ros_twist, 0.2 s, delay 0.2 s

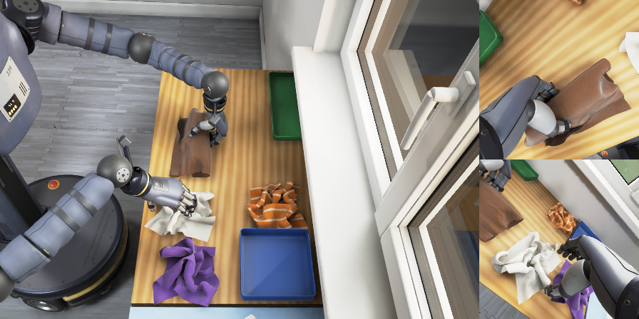R 551 -157 873, 0 0 -100, 95 32 0, 70, tips 15 4 125, 21 89 126, 4 89 125, -12 90 121, -28 91 108. L 573 127 801, -64 -10 -77, -76 -11 64, 40, tips 16 -15 125, 21 -70 126, 4 -69 125, -13 -66 122, -28 -65 109. Base. Camera 755 -698 1846, -4 59 -80, 99 14 5

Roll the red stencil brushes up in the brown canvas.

right_twist: {linear: {x: 0.000, y: 0.000, z: 0.000}, angular: {x: 0.00, y: 0.00, z: 0.00}}
right_gripper: {position: 0.070}
right_thumb: {thumb_x: 0.000, thumb_y: 0.000, thumb_z: 0.000}
right_index: {index_x: 0.000, index_y: 0.000, index_z: 0.000}
right_middle: {middle_x: 0.000, middle_y: 0.000, middle_z: 0.000}
right_ring: {ring_x: 0.000, ring_y: 0.000, ring_z: 0.000}
right_little: {little_x: 0.000, little_y: 0.000, little_z: 0.000}
left_twist: {linear: {x: 0.004, y: 0.001, z: -0.003}, angular: {x: -0.05, y: 0.44, z: 0.00}}
left_gripper: {position: 0.025}
left_thumb: {thumb_x: 0.000, thumb_y: 0.000, thumb_z: 0.000}
left_index: {index_x: 0.000, index_y: 0.005, index_z: 0.000}
left_middle: {middle_x: 0.000, middle_y: 0.000, middle_z: 0.000}
left_ring: {ring_x: 0.000, ring_y: 0.000, ring_z: 0.000}
left_little: {little_x: 0.000, little_y: 0.000, little_z: 0.000}
cmd_vel: {linear: {x: 0.000, y: 0.000}, angular: {z: 0.00}}
